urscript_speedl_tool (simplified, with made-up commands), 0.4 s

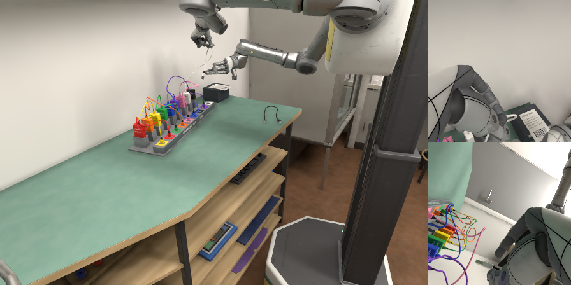R -46 337 1324, -96 9 -27, 25 -15 -95, 10, tips 16 32 134, 17 70 136, 7 47 81, -11 44 71. L -33 224 1350, 39 82 42, 74 0 -67, 0, tips 19 -48 124, 19 -59 125, 7 -48 68, -11 -47 60. Base. Camera 1373, -2 48 88, 100 4 0

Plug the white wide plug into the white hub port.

right: speedl(in_tool([-0.001, 0.000, 0.025, 0.00, 0.00, 0.00]), a=5)
right: rq_move(230)
right: set_thumb([0.000, 0.000, 0.000])
right: set_index([0.000, 0.000, 0.000])
right: set_middle([0.000, 0.000, 0.000])
right: set_ring([0.000, 0.000, 0.000])
left: speedl(in_tool([0.000, 0.000, 0.000, 0.00, 0.00, 0.00]), a=5)
left: rq_move(255)
left: set_thumb([0.000, 0.000, 0.000])
left: set_index([0.000, 0.000, 0.000])
left: set_middle([0.000, 0.000, 0.000])
left: set_ring([0.000, 0.000, 0.000])
set_base([0.000, 0.000, 0.000])
